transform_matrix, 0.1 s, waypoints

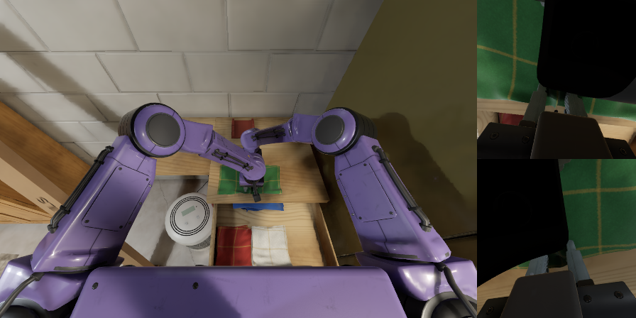R 550 -54 864, 1 0 -100, 2 100 0, 30. L 436 -53 865, 8 0 -100, -3 -100 0, 30. Base. Head 0 54. Camera 121 0 1530, 58 0 -81, 0 -100 0
right matrix: -1.000 0.025 0.015 0.550 0.025 1.000 0.001 -0.054 -0.015 0.002 -1.000 0.864; gripper: 0.030
left matrix: 0.996 -0.030 0.085 0.436 -0.030 -1.000 -0.005 -0.053 0.085 0.002 -0.996 0.865; gripper: 0.030
base: 0.000 0.000 0.000
head: -0.001 0.949

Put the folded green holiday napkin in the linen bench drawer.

right matrix: -1.000 0.022 0.012 0.550 0.022 1.000 0.004 -0.054 -0.012 0.004 -1.000 0.860; gripper: 0.025
left matrix: 0.996 -0.030 0.083 0.439 -0.030 -1.000 -0.004 -0.053 0.083 0.002 -0.997 0.861; gripper: 0.025
head: -0.001 0.946
